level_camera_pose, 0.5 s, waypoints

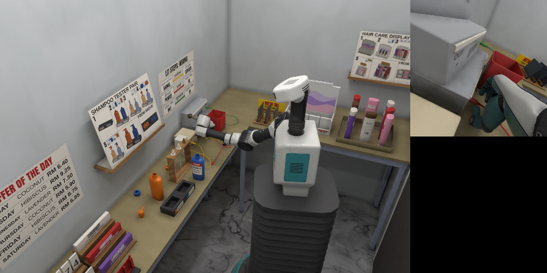R -52 1224 1839, -18 96 20, 45 -10 89, 16, tips 18 26 106, 17 68 107, 6 44 68, -10 41 60, -22 41 54. Base. Camera 1264, -2 57 82, 100 4 0
R487806710482596520545490589016t500500500i500500500m500500500r500500500l500500500 B500500500

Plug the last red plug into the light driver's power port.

R490804708482596520545490589014t500501500i500499500m500499505r500500506l501498505
